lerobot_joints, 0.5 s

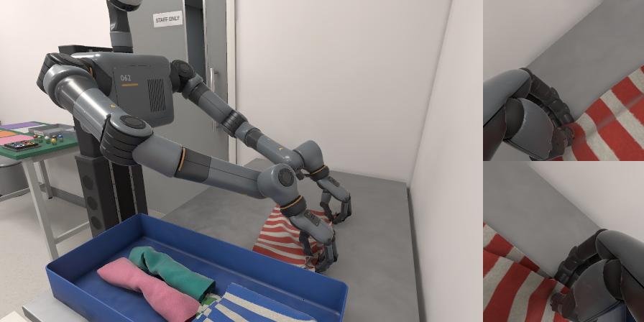R joints 62 23 -81 56 39 -46 67, 727 -53 816, -1 0 -100, 100 2 -1, 11, tips 17 36 122, 25 63 124, 6 64 124, -14 61 121. L joints 43 23 -43 60 23 -52 41, 729 163 815, -1 0 -100, -100 -1 1, 0, tips 18 -42 120, 24 -57 123, 6 -60 123, -14 -58 121. Torso joints 689. Base. Camera 834 -623 1260, -46 83 -32, 87 49 0
{"right_j1.pos": 62.4, "right_j2.pos": 22.7, "right_j3.pos": -80.9, "right_j4.pos": 55.9, "right_j5.pos": 39.0, "right_j6.pos": -46.0, "right_j7.pos": 67.2, "right_grip.pos": 11, "right_thumb_x.pos": 17.5, "right_thumb_y.pos": 35.9, "right_thumb_z.pos": 122.1, "right_index_x.pos": 25.0, "right_index_y.pos": 63.4, "right_index_z.pos": 123.8, "right_middle_x.pos": 5.6, "right_middle_y.pos": 63.5, "right_middle_z.pos": 124.2, "right_ring_x.pos": -13.9, "right_ring_y.pos": 61.4, "right_ring_z.pos": 121.2, "left_j1.pos": 43.2, "left_j2.pos": 23.2, "left_j3.pos": -43.1, "left_j4.pos": 59.7, "left_j5.pos": 23.1, "left_j6.pos": -52.2, "left_j7.pos": 41.2, "left_grip.pos": 0, "left_thumb_x.pos": 17.9, "left_thumb_y.pos": -42.2, "left_thumb_z.pos": 120.2, "left_index_x.pos": 24.5, "left_index_y.pos": -57.4, "left_index_z.pos": 122.9, "left_middle_x.pos": 5.6, "left_middle_y.pos": -59.6, "left_middle_z.pos": 123.0, "left_ring_x.pos": -13.6, "left_ring_y.pos": -58.4, "left_ring_z.pos": 120.9, "t1.pos": 689.3, "forward.pos": 0.0, "left.pos": 0.0, "turn_left.pos": 0.0}

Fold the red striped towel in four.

{"right_j1.pos": 62.3, "right_j2.pos": 22.2, "right_j3.pos": -81.1, "right_j4.pos": 55.1, "right_j5.pos": 39.1, "right_j6.pos": -45.7, "right_j7.pos": 66.9, "right_grip.pos": 0, "right_thumb_x.pos": 19.7, "right_thumb_y.pos": 57.1, "right_thumb_z.pos": 114.3, "right_index_x.pos": 23.8, "right_index_y.pos": 51.6, "right_index_z.pos": 120.1, "right_middle_x.pos": 5.6, "right_middle_y.pos": 56.8, "right_middle_z.pos": 121.6, "right_ring_x.pos": -13.7, "right_ring_y.pos": 58.0, "right_ring_z.pos": 121.2, "left_j1.pos": 43.4, "left_j2.pos": 23.0, "left_j3.pos": -43.2, "left_j4.pos": 59.0, "left_j5.pos": 23.3, "left_j6.pos": -52.0, "left_j7.pos": 41.0, "left_grip.pos": 0, "left_thumb_x.pos": 19.8, "left_thumb_y.pos": -57.1, "left_thumb_z.pos": 113.7, "left_index_x.pos": 23.4, "left_index_y.pos": -47.1, "left_index_z.pos": 119.3, "left_middle_x.pos": 5.6, "left_middle_y.pos": -53.6, "left_middle_z.pos": 121.3, "left_ring_x.pos": -13.4, "left_ring_y.pos": -54.7, "left_ring_z.pos": 121.0, "t1.pos": 689.0, "forward.pos": 0.1, "left.pos": 0.0, "turn_left.pos": 0.0}
